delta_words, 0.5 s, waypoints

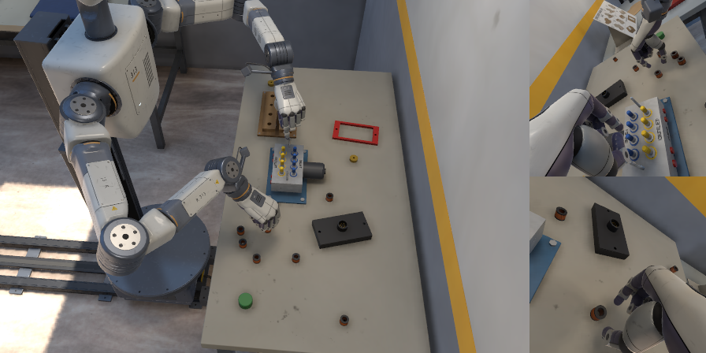R 1 1092 732, 0 100 0, 94 0 -34, 20, tips 15 22 124, 15 71 125, 6 43 74, -10 40 66, -21 39 60. L 63 992 992, 5 98 -17, -26 17 95, 1, tips 20 -40 103, 15 -67 129, 6 -44 74, -10 -40 66, -22 -39 59. Base. Camera 1144, 0 77 63, 100 0 0

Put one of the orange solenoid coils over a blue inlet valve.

R right 0 close 1t500500500i499501500m500500500l500500500 L right 0 open 70t495553520i500462495m500500501r500501501l501500500 B500500500
